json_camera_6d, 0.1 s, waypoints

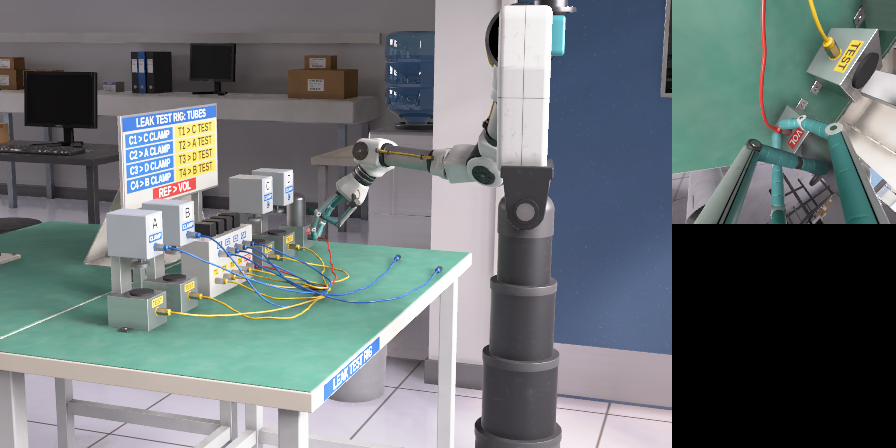R -57 27 2700, -60 70 38, -71 -69 16, 40, tips 0 53 154, 11 -9 196, -8 -8 196. Base. Camera 562, 0 -98 -18
{"arm": {"position": [-0.057, 0.027, 2.700], "rotation": [-0.374, 0.176, -0.911, -0.709, -0.687, 0.158], "gripper": 0.040, "thumb": [0.000, 0.053, 0.154], "index": [0.011, -0.009, 0.196], "middle": [-0.008, -0.008, 0.196]}, "base": [0.000, 0.000, 0.000]}

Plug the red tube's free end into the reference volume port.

{"arm": {"position": [-0.063, 0.025, 2.702], "rotation": [-0.385, 0.175, -0.906, -0.694, -0.702, 0.160], "gripper": 0.039, "thumb": [0.000, 0.053, 0.154], "index": [-0.010, -0.001, 0.192], "middle": [0.015, -0.002, 0.189]}, "base": [0.000, 0.000, 0.000]}
